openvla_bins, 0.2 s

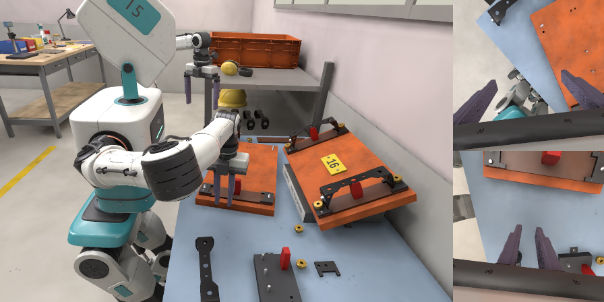R -9 153 843, -4 88 48, 98 13 -15, 27. L -108 -208 1197, -4 88 47, 88 25 -40, 128. Base. Camera 1497, 4 -88 -47

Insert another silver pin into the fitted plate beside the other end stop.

145 144 98 127 129 129 55 128 128 128 128 128 128 255 128 128 128
